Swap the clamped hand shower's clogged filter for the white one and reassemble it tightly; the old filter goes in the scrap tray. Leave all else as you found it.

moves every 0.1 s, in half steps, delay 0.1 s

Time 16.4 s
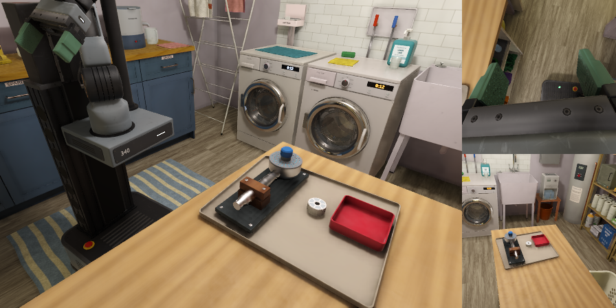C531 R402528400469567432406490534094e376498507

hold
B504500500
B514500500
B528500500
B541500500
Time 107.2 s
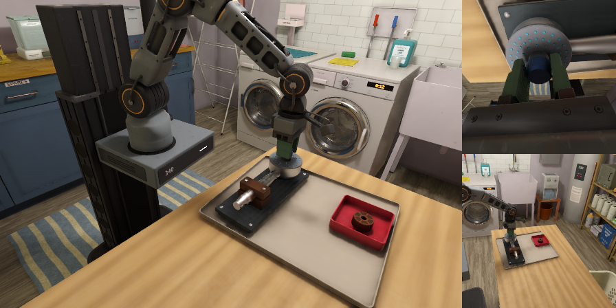C531 R541591409500600501443501418031e473500434

R500500500500594500500
R500500500500606500500
R500500500500610500500
R500500500500610500500
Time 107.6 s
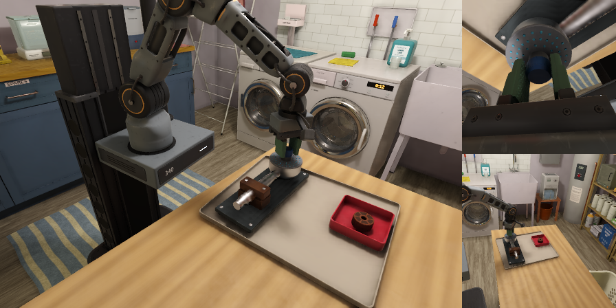C531 R541592409500600500407500464031e473500434

R500500500500608500500
R500500500501610498500
R498500499501610498500
R498500499501610498500
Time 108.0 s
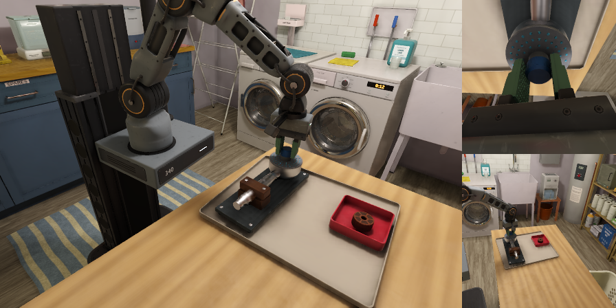C531 R541592409500600500416500554031e473500434

R498500499501610498500
R498500499500608497500
R500500500498608499500
R500500500500610500500
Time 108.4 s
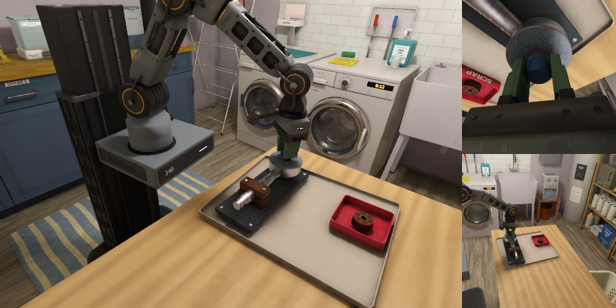C531 R541592409500600500483500599031e473500434

R500500500500610500500
R500500500498608499500
R500500500498610499500
R500500500501610498500
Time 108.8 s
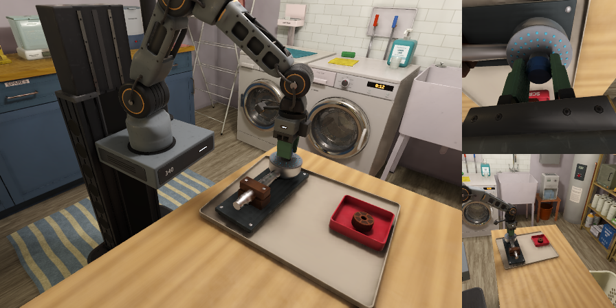C531 R541592409500600500553500585031e473500434

R500500500501608498500
R500500500501608498500
R500500500500610497500
R500500500500610497500
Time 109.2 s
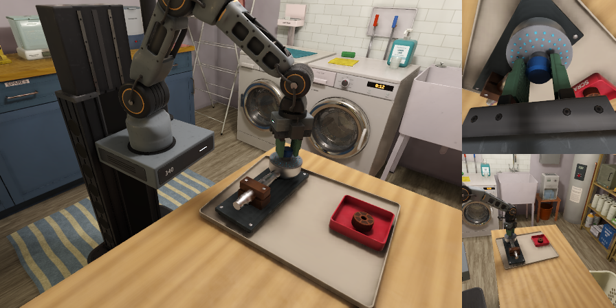C531 R541592409500600500598500518031e473500434

R500500500500610497500
R500500500500610497500
R500500500500610497500
R500500500500610497500
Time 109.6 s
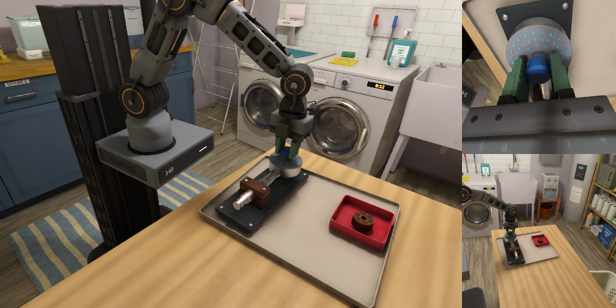C531 R541592409499600500579501439031e473500434

R500500500500608497500
R500500500500608497500
R500500500500592497500
R500500500498550499500
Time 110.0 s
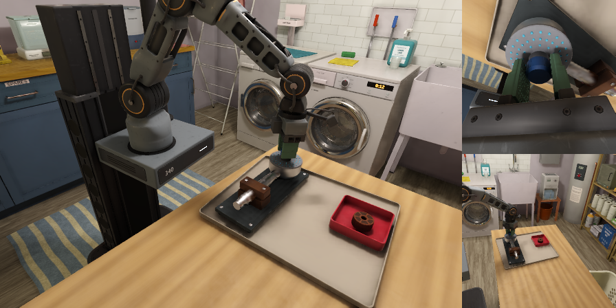C531 R541592409500600501499501400031e473500434

hold
R500500500498502499500
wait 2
R500500500498500499510
R500500500498500499508
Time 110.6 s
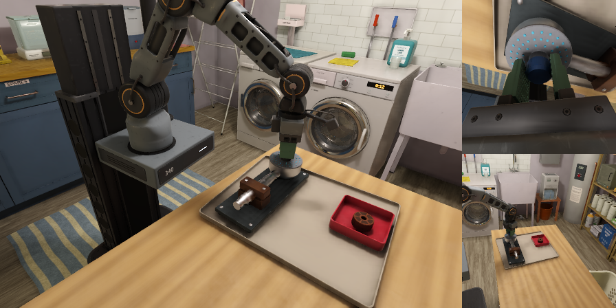C531 R541592409500600501486501401031e473500434

hold
hold
R500500500499482502500
R500500500499440502500
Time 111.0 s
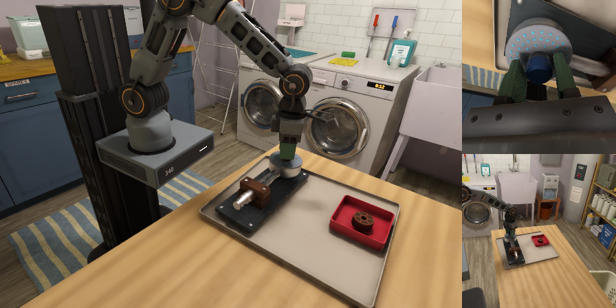C531 R541592409500600500486500401039e473500434

R500500500500404500500
R500500500500392500500
R501500498500392500500
R500500500500392500500
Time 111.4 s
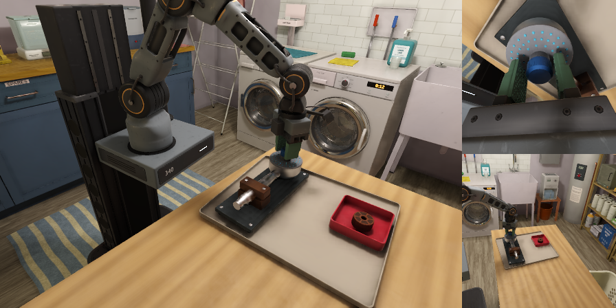C531 R541592409500600500546500411039e473500434

R498500499500390500500
R500500500499390502500
R500500500499390502500
R500500500500390500500
